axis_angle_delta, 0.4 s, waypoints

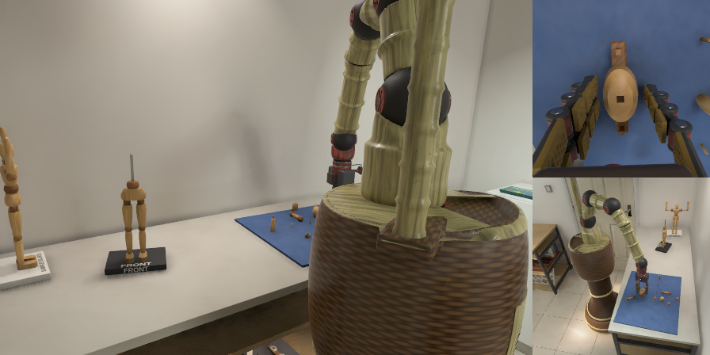R 346 -472 881, 0 0 -100, 83 -56 0, 52. Base. Camera -144 776 1341, 52 -82 -24, -84 -54 3

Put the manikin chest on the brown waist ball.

position: 0.0 0.1 -0.3; rotation: -0.56 -0.83 0.01 0.6; gripper: 1.0
base: 0.0 0.0 0.0
